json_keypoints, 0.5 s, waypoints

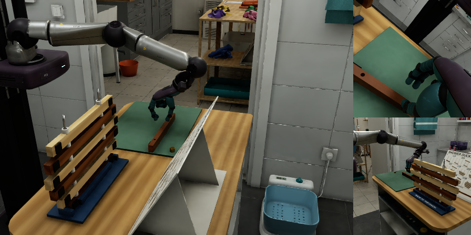R 603 18 83, -6 -1 -100, -100 -6 6, 28, tips 15 26 124, 24 68 125, 6 68 125, -10 40 66, -22 39 60. Base. Camera 1011 -1160 689, -26 86 -44, 96 28 0
{"arm": {"points": [610.3, 18.7, 203.0, 627.2, 19.0, 81.8, 579.7, 16.2, 84.6], "thumb": [15.3, 25.7, 124.1], "index": [24.2, 68.2, 125.2], "middle": [6.0, 68.4, 124.8], "ring": [-9.8, 40.0, 65.9], "little": [-21.5, 39.0, 59.5]}, "base": [0.0, 0.0, 0.000]}

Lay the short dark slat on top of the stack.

{"arm": {"points": [611.7, 23.4, 153.1, 628.7, 23.1, 31.9, 580.8, 22.9, 34.7], "thumb": [15.4, 25.2, 124.0], "index": [24.2, 68.3, 125.2], "middle": [6.7, 68.7, 124.9], "ring": [-9.9, 39.9, 65.9], "little": [-21.0, 39.4, 59.1]}, "base": [0.0, 0.1, 0.000]}
